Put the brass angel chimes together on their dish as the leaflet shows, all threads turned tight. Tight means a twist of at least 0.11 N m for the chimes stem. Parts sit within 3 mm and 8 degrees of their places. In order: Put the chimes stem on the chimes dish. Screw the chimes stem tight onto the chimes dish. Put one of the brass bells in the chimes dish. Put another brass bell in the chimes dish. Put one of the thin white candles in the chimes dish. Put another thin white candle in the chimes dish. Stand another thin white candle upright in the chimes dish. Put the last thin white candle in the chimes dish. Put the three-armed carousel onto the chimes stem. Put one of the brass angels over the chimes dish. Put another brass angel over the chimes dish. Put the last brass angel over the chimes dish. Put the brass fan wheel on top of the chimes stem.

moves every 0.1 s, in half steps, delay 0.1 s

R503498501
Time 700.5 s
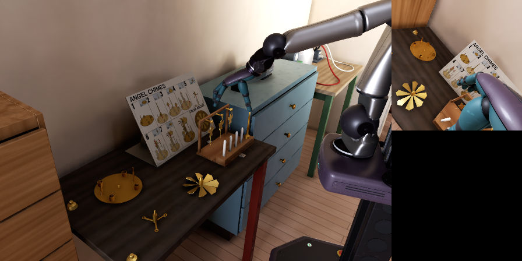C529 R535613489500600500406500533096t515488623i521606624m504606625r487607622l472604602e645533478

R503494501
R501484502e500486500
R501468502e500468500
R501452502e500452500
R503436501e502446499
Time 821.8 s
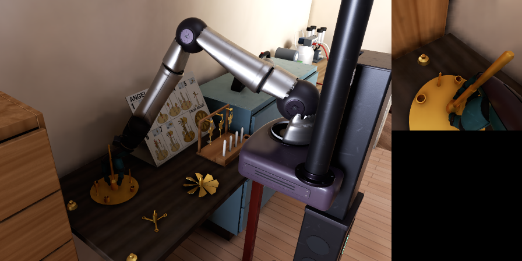C529 R432681470506594465406517530013t512527623i516565625m507545563r490542556l478542551e501553479

Rt502493501i499508501m500499506r500499504l501497503
Rt502496501i499505501l500498505
Rm499500506r500499506
R503496500t502500500m499500505l500500502
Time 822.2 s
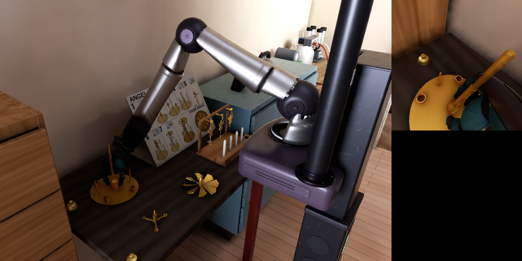C529 R432681470506594465406517531022t514521624i515572626m507544570r490541561l478539555e501553478

R503492497m500500504r500499505l500501503e497496487
Rm500500502r500500502
R503492497m500500502r500500502l501500502
R503496500m500500501l501500501
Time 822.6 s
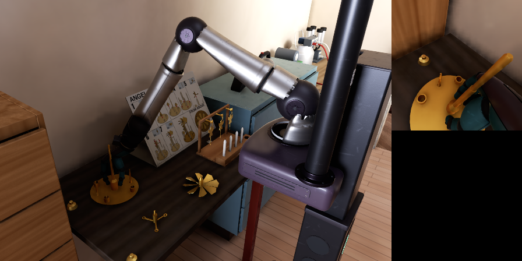C529 R432680469506594465406517531022t515521624i515572626m506544574r490540565l478540558e501552477

hold
Rl500499501
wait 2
R504474502501500502500t500496500i500504499
R504450505501500504500
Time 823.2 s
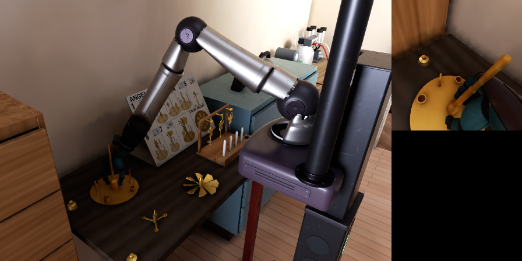C529 R432680470506594465406517531022t515521624i515572626m506543574r490540566l479539559e501552477

R506428510502500509500
R512422516503500513500i500501500
R514420522504500517500
R509410535507500520500
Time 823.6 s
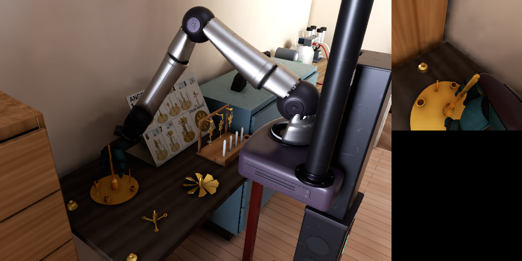C529 R432668472500594467406511531028t515517624i515576625m506544574r490540566l479539559e510545485

R498404547507500523500
R479426555507498518500
R459456559e476466439
R444480561502498506500e438474398
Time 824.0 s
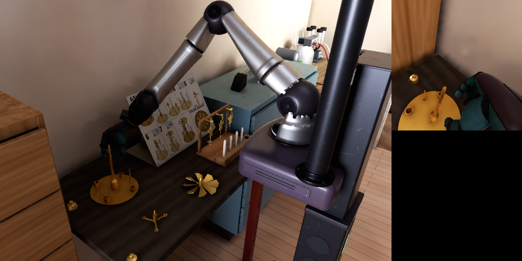C529 R430657480491595470405501531028t515517624i515576625m506544574r490540566l479539559e519542495

R425490551507494502500e422500388
R399498529523486499500
R376506491540474497500
R367512441554464495500
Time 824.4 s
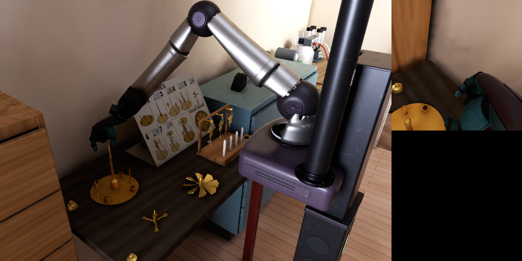C529 R418657487492597476404499527028t515517624i515576625m506544574r490540566l479539559e510542482

R371518400564456495500
R380524374568454497500
R406532357567456498500
R444548350557462499500
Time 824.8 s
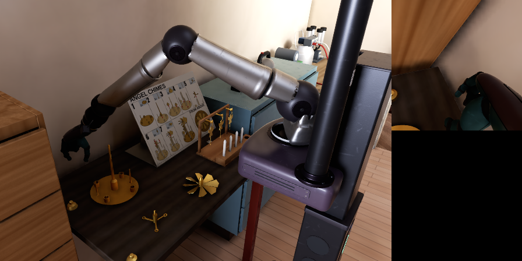C529 R398660474498600507400498503028t515517624i515576625m506544574r490540566l479539559e494553453

R490558353544472499500
R529564375527482501500
R550558402
R552546431506496500500
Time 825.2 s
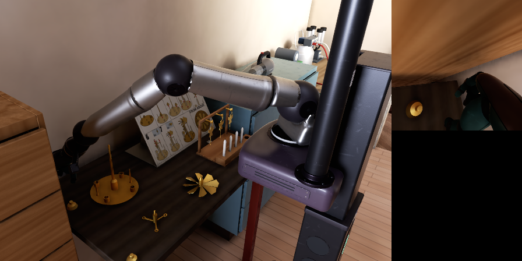C529 R396670451496596529401500487028t515517624i515576625m506544574r490540566l479539559e493565424

R542532453503498500500
R527518474
hold
hold
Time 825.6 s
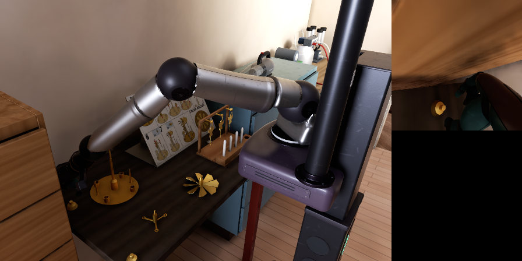C529 R401674445495595530401500487028t515517624i515576625m506544574r490540566l479539559e494565420

hold
hold
R500508503t500505500i500496500
R498518504
R498528507t500505500i500496500
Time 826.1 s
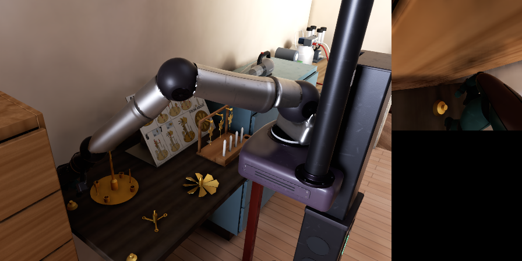C529 R401675445496595530401500486024t515519624i515574625m506544574r490540566l479539559e494565420

R498534507t500504500i500497500
R500532506t500504500i500497500
R500528503i500497500
Rt500504500i500497500
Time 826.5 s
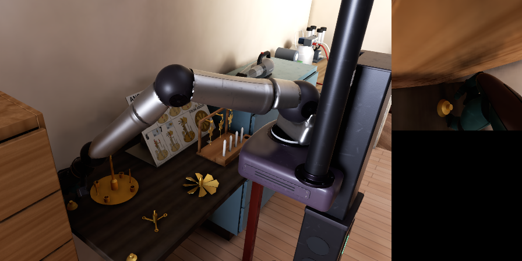C529 R401681446496595530401500486017t515524624i516570625m506544574r490540566l479539559e493569421

Rt500504500i500497500
Rt500504500i500497500
Rt499504500i499502500
Rt499504500
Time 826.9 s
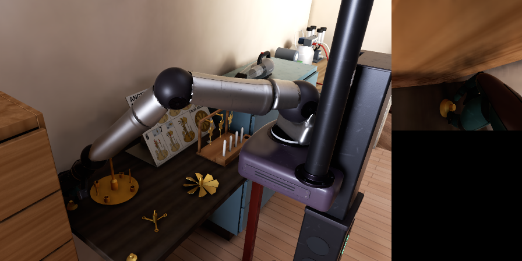C529 R401682446496595530401500487011t515529624i516567625m506544574r490540566l479539559e492571421

Rt500504500
Rt500504500
Rt500504500
Rt500504500i500501500
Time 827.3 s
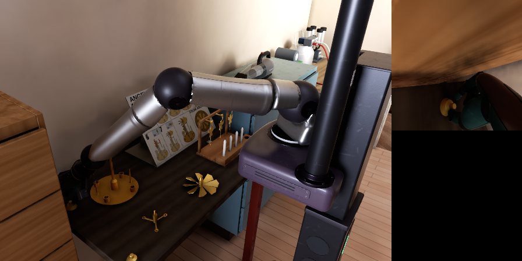C529 R400682446496595530401500486008t515534624i515570625m506544574r490540566l479539559e492571421

Rt500504500
Rt500504500
Rt500504500i500501500
Rt500504500
